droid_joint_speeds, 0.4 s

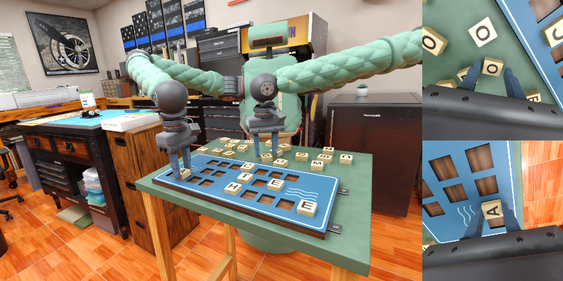R joints 117 40 -124 90 -70 74 -26, 867 -275 40, 0 0 -100, 92 -39 0, 35. L joints 105 25 -103 106 101 -80 94, 709 -39 30, 0 0 -100, 27 -96 0, 46. Torso joints 507. Base. Camera 1390 -45 297, -92 -24 -30, -22 97 -10

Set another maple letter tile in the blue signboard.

[0.00, -0.01, -0.03, 0.01, 0.01, -0.03, 0.00, 0.58, -0.02, 0.00, -0.01, 0.00, -0.02, 0.01, 0.03, 0.76, 0.001, 0.000, 0.000, 0.000]
